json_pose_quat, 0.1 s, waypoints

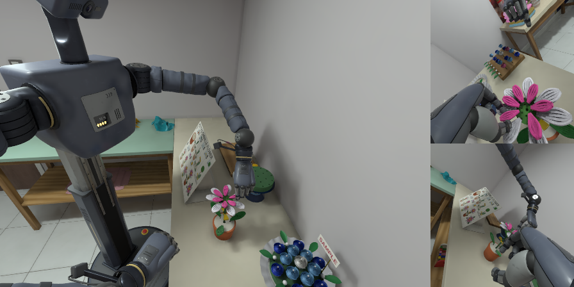R 441 -181 251, 0 42 -91, 0 91 42, 18, tips 15 24 124, 15 70 125, 6 44 74, -10 40 66, -22 39 59. L 567 114 244, 1 2 -100, -35 94 1, 5, tips 15 -31 124, 16 -60 125, 7 -43 70, -10 -40 63, -22 -40 56. Base. Camera 664 -408 802, -30 79 -53, 92 38 5
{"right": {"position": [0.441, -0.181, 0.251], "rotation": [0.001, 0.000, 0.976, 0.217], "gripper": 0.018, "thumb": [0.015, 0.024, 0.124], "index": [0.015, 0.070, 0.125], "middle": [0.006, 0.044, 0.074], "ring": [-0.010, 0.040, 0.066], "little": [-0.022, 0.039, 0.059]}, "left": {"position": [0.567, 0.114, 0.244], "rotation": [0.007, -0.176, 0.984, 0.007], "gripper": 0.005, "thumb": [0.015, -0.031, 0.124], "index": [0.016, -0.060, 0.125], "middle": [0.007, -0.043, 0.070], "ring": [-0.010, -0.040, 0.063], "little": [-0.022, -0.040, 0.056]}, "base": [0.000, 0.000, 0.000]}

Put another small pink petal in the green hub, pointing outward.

{"right": {"gripper": 0.017, "ring": [-0.010, 0.040, 0.065]}, "left": {"rotation": [0.007, -0.181, 0.983, 0.003], "gripper": 0.000, "thumb": [0.015, -0.034, 0.124], "index": [0.016, -0.058, 0.125], "ring": [-0.010, -0.041, 0.064], "little": [-0.021, -0.040, 0.056]}}
